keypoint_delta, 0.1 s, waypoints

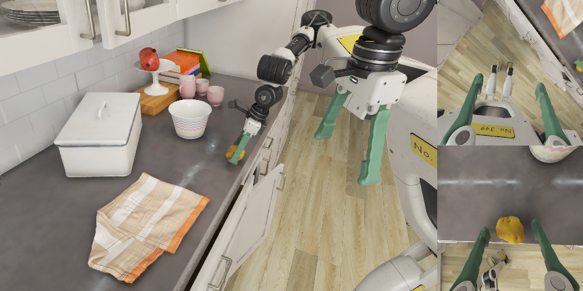R 99 602 893, -33 94 8, 21 -1 98, 100. L 240 286 434, 4 100 1, -24 -1 97, 124. Camera 643, 3 55 84, 100 -6 0

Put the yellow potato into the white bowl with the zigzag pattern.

R498510500500500500500500500 L499500500500500499500500499
